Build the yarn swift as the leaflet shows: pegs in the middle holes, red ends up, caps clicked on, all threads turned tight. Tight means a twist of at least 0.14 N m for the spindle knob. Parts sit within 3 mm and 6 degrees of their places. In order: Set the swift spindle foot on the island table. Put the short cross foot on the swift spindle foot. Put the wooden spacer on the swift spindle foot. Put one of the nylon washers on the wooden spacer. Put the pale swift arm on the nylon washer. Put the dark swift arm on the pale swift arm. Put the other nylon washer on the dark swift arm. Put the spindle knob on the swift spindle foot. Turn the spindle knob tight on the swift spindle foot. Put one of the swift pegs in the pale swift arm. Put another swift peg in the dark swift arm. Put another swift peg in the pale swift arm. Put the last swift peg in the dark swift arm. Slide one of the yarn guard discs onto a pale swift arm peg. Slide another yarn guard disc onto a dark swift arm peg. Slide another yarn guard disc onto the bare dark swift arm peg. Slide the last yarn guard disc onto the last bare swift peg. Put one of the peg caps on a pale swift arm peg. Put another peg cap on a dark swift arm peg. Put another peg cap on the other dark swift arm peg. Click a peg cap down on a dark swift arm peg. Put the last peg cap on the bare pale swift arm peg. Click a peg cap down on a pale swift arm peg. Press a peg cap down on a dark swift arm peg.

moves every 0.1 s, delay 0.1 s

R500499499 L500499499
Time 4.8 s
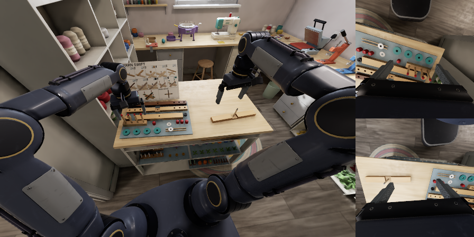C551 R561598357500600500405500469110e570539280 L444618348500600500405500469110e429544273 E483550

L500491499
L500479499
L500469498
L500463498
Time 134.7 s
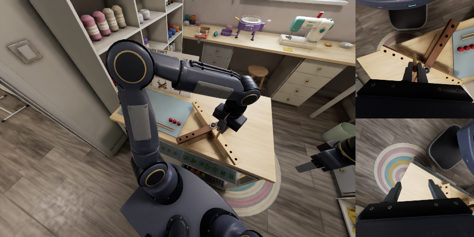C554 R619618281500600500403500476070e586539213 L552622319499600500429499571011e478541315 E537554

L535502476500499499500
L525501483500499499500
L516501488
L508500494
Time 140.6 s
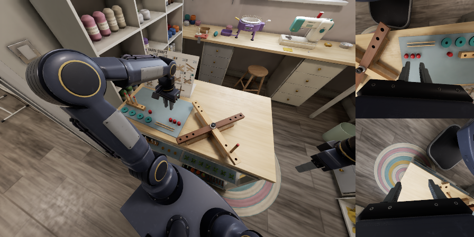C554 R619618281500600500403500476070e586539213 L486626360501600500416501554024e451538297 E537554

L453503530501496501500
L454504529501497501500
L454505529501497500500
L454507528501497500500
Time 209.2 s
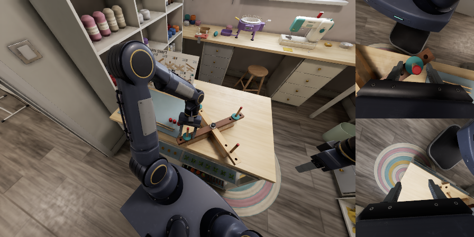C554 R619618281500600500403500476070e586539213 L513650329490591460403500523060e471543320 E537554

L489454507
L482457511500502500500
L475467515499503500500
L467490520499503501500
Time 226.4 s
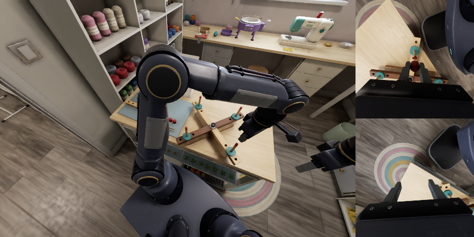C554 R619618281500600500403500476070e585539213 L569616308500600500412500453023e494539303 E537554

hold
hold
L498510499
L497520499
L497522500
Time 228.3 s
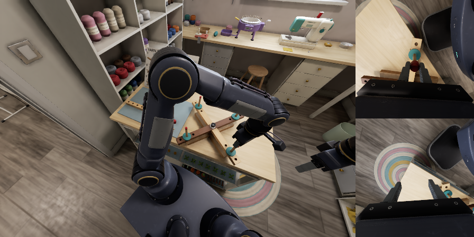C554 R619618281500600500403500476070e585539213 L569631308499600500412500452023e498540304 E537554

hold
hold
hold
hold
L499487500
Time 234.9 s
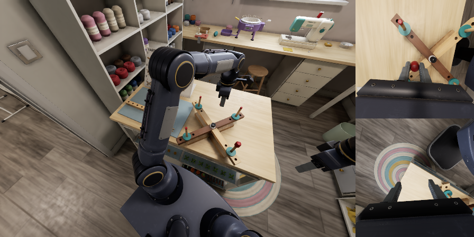C554 R619618281500600500403500476070e585539213 L562624364512599494460499409023e499547319 E537554

L545488499
L540490499
L530493499
L519495499
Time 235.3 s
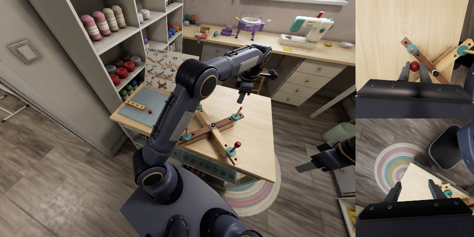C554 R619618281500600500403500476070e585539213 L585617364512599494460499409023e515556321 E537554

L509497500
L502498500
L499499500
hold
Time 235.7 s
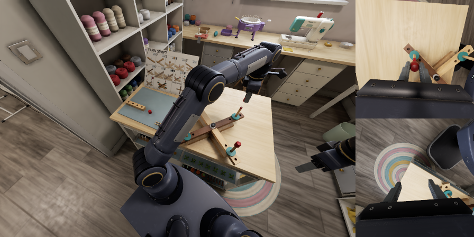C554 R619618281500600500403500476070e585539213 L591616364512599494459500409023e520560321 E537554

hold
hold
L498500500
L497500500
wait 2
L499499500
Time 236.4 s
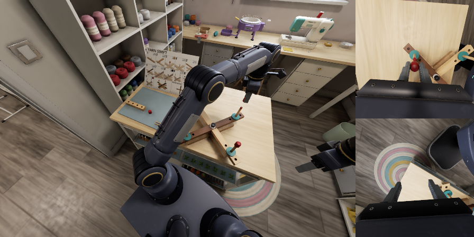C554 R619618281500600500403500476070e585539213 L590616364512599494460500409023e520559321 E537554

hold
L499504500
L500514499
L501521499
L500522498
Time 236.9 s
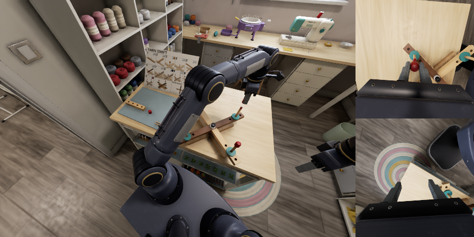C554 R619618281500600500403500476070e585539213 L591620364512599494460500409023e520560322 E537554

L500518498
L499513499
L499509500
L499508500
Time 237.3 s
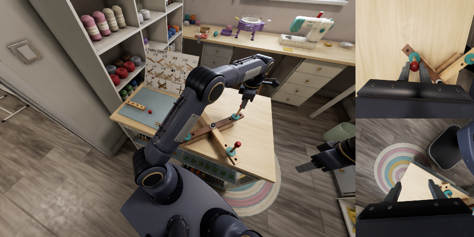C554 R619618281500600500403500476070e585539213 L591628364512599494460500409023e520560322 E537554

L499507499
hold
hold
hold
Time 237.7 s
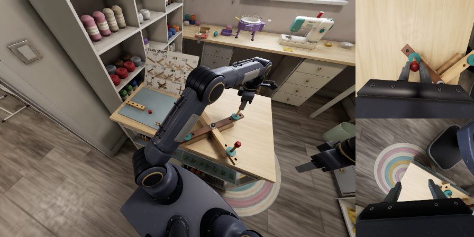C554 R619618281500600500403500476070e585539213 L591630364512599494460500409023e520561322 E537554

hold
L499499500500500500513
hold
hold
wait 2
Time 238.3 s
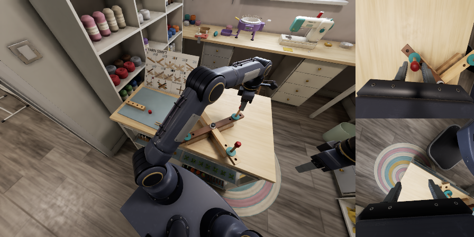C554 R619618281500600500403500476070e585539213 L591630364512599494460500409036e521561322 E537554

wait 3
L498487499
L495476499500501499500
L480480500501506500500e482488502
L463492501501512501500e471482503
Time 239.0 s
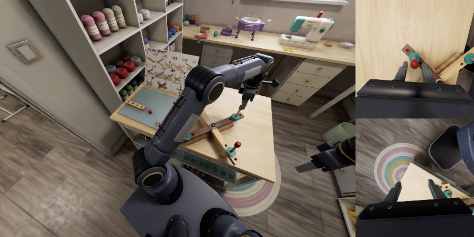C554 R619618281500600500403500476070e585539213 L590625364513599494459500409036e519559322 E537554

L452501502501516501500
L451505502501516502500
L453508502501515502500
L455509502501514501500
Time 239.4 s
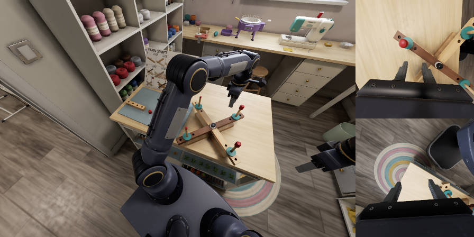C554 R619618281500600500403500476070e585539213 L572625365510599494441501419036e505551322 E537554

L454512501501515501500
L451514501501516502500
L449516502501516502500
L449516502502516501500
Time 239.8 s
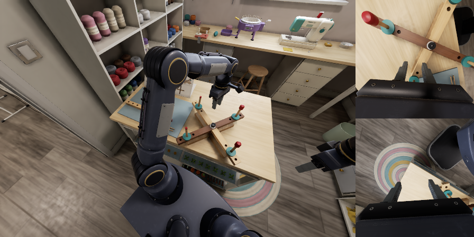C554 R619618281500600500403500476070e585539213 L552630365506600494424501435036e492546321 E537554

L450516502502517501500
L450516502501517501500
L451516502501516501500
L451516502502516501500
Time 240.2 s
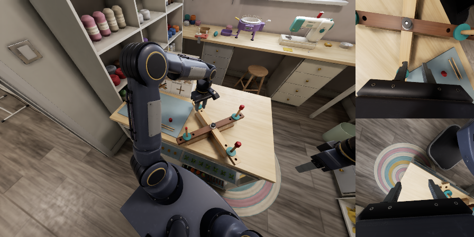C554 R619618281500600500403500476070e586539213 L530638366504600495410501457036e479543320 E537554

L455516502502514501500
L458517502502513501500
L457520502501514501500
L457521502501515501500
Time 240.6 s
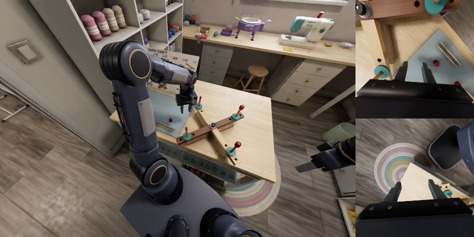C554 R619618281500600500403500476070e586539213 L512644367502600497403501476036e470542318 E537554

L460520502502514500500
L465518501502512500500
L473514500501509501500
L482509500501506500500
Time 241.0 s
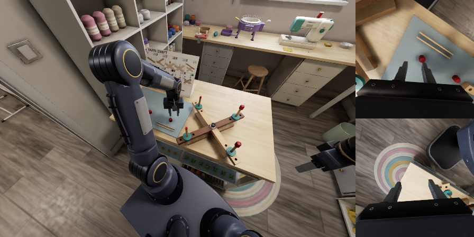C554 R619618281500600500403500476070e586539213 L493655368501600499400501499036e465543318 E537554

L491504500
hold
L499499499
hold
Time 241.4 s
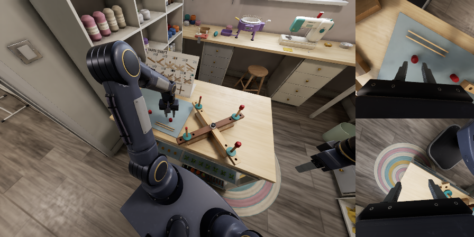C554 R619618281500600500403500476070e586539213 L488657368501600500400501505036e463543318 E537554

hold
hold
L501499499
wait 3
L500508499500500501500
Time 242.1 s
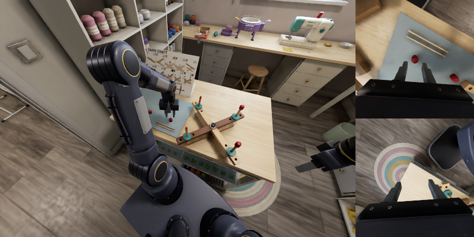C554 R619618281500600500403500476070e586539213 L488657368501600500400501504036e464543318 E537554

L500516499
L500519500
L499518500
L499515499
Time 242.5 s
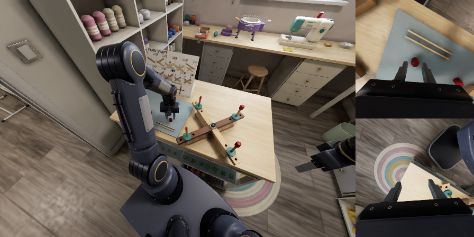C554 R619618281500600500403500476070e586539213 L488664368500600499400500504036e466545322 E537554

L500512499501500500464
L500507499
L500503499
hold
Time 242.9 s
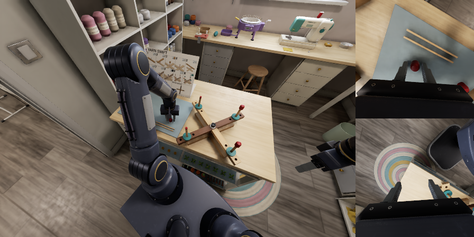C554 R619618281500600500403500476070e586539213 L488669368500600500400500504031e468547326 E537554

hold
hold
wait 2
R496497511501500500500 L500488498
R491494524502501500500 L501475496
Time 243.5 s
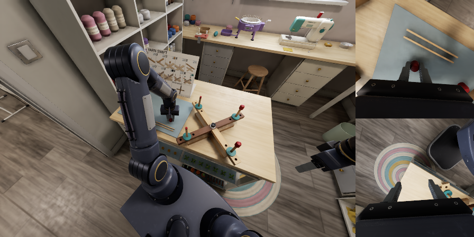C554 R619618281500600500403500476070e586539213 L488668368499600500400499504023e468547326 E537554

R487491537502502500500 L507465488500502500500
R485490544502502501466 L512461480500503500500
R484491549503502501500 L515459475500504500500
R483494549503502500500 L516460473499504500500
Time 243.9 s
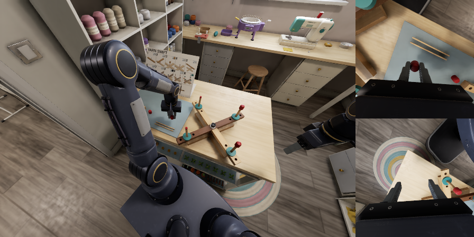C554 R613614299499600503402500479070e589540222 L492653362500600501400500507023e463541314 E537554

R483497550503502500500 L517461471499504500500
R483500549503502500500 L518464470499504500500
R483500549503502500500 L519465468499505500500
R483500550503502501500 L520464468499505500500
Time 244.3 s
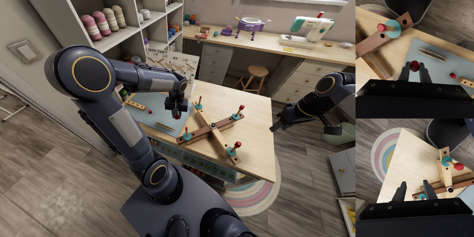C554 R606613321499600506402500482036e592543238 L500636350500600500401500514023e455538301 E537554

R484500550503503501500 L520466468500504500500
R484501549503503500500 L519469469500504500500
R484504548503502500500 L517474471499505500500
R484508547503502500500 L516480473499504500500
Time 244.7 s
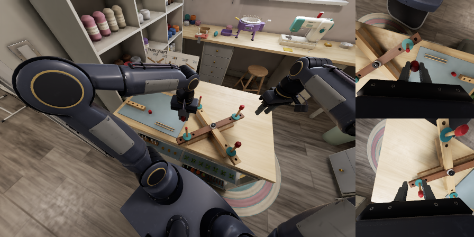C554 R598614343499600509401500486036e590550257 L509622336499600501402499521023e448539294 E537554

R486510543503502500500 L514486479499503500500
R488509537503501500500 L509490485
R492506527503501500500 L504495492500501500500
R494504518 L502498496
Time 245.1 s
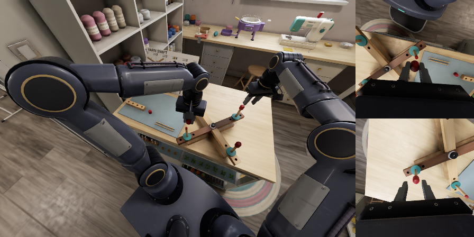C554 R592618361498599513401500488036e586560274 L514617328499600500403499525023e447539293 E537554

R497501508
hold
hold
hold
R501508499 L496503500
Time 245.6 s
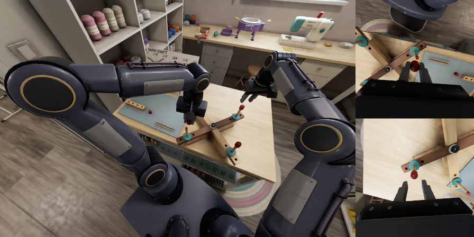C554 R591619365499599514401500489036e584563278 L514616328499600500403499525023e447539293 E537554

R501517499 L492507501
R501520499 L494509501
R500518498 L497510500
R500515498 L499510499
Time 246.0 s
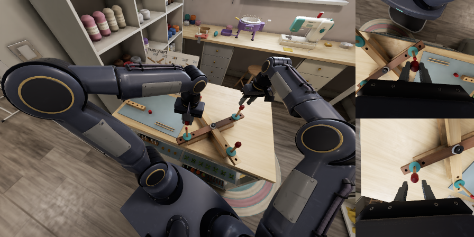C554 R591625365499599514401500489036e585564278 L512619329499600500403499525023e446539292 E537554

R500511499500501500464 L500510499
R500506499 L500510499
R500503498 L500510499
L500510498
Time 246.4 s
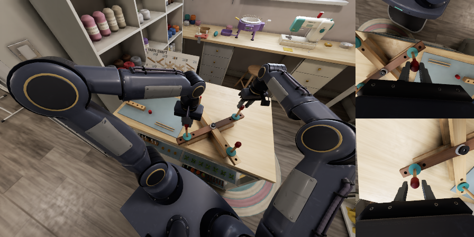C554 R591630365499599514401500490036e586564278 L512624329499600500403499525023e447539293 E537554

R500500499 L500509498
L500508499
L501508498
L503505498
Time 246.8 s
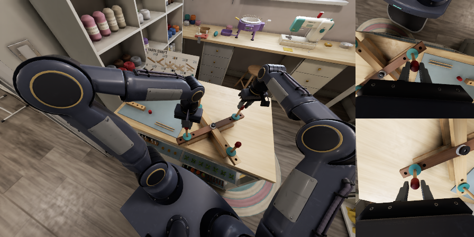C554 R591631364499599514401500490024e586564278 L512628329499600500403499525023e449539294 E537554

L504502497
L505501497
L504502497
L503501498
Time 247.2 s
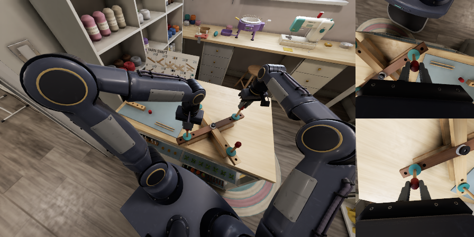C554 R591631364499599514401500490023e586564278 L513630328499600500403499525023e450538296 E537554

hold
hold
hold
R500502499 L499502499
R500506499 L499504499
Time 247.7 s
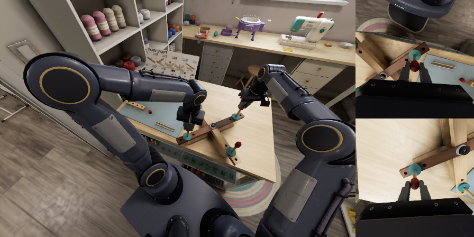C554 R591631364499599514401500490023e586564278 L514631328499600500403499525023e451538296 E537554

R500509498 L500506499
R500511498 L500508499
R500512499
L499507499499500500500
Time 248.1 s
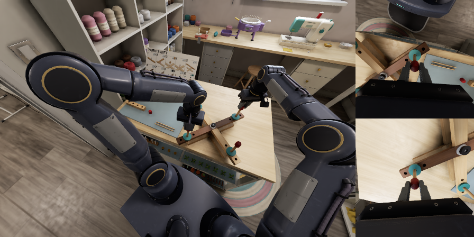C554 R591631365499599515401500490023e586564279 L514632329499600501403499525023e452538297 E537554

hold
hold
R500508499 L499503499
R500504499 L499499499500500500513
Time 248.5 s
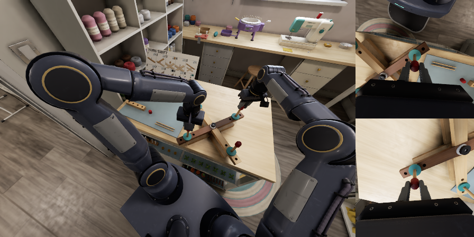C554 R591631365499599515401500490023e586564279 L514631329500600500403500525023e452538298 E537554

R500501499
R500498498500500500513 L500500499
R500497498
hold
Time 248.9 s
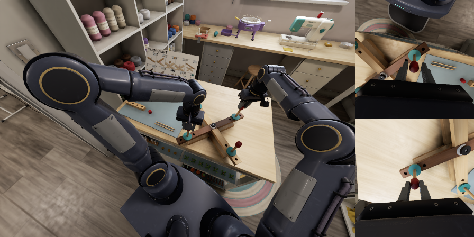C554 R591631365499599514401500490023e586564278 L514631328500600500403500525036e451538296 E537554

hold
hold
hold
hold
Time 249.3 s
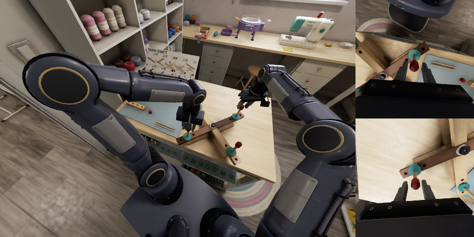C554 R591631364499599514401500490036e586564278 L514631328500600500403500525036e451538296 E537554

hold
hold
hold
hold
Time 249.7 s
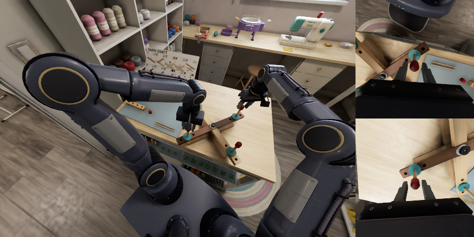C554 R591631364499599514401500490036e586564278 L514631328500600500403500525036e451538296 E537554

hold
R500497499 L500498499
R500486498 L500487499
R498474494500499500500 L497477501
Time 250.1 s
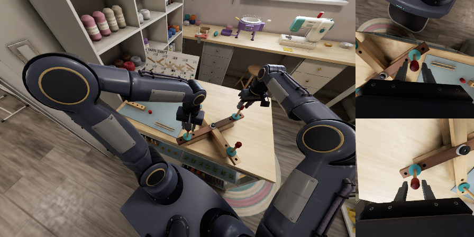C554 R591630364499599514401500490036e586564278 L514631328500600500403500525036e451538296 E537554

R491470477498499500500 L485479512500500499500
R484474461497498500500 L472490525
R481481451497498499500 L464502532500499500500
R480488448496498499500 L463511534
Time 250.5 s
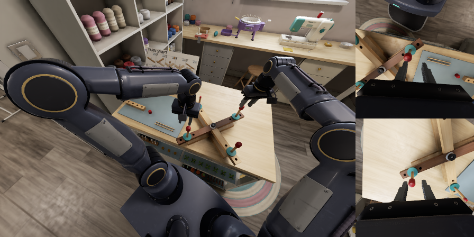C554 R588619356498599512401500488036e585556270 L508623334501600500403501525036e446539292 E537554

R480493446496498500500 L463516533500499501500
R480495447496498500500 L465518532
R480497447496498500500 L464519533501499500500
R480500449496498500500 L463520533501499500500
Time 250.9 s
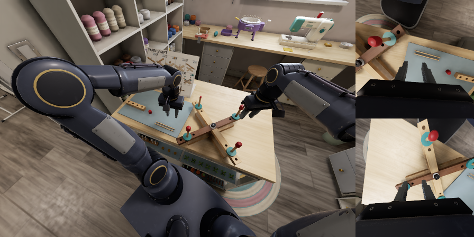C554 R580616336499600508401500485036e584544251 L493629347500600499403501524036e448539292 E537554

R482504453496498500500 L464520532
R484508459496498500500 L465520532501499500500
R488508469497498500500 L465520533
R492505479498499500500 L465521532501499501500
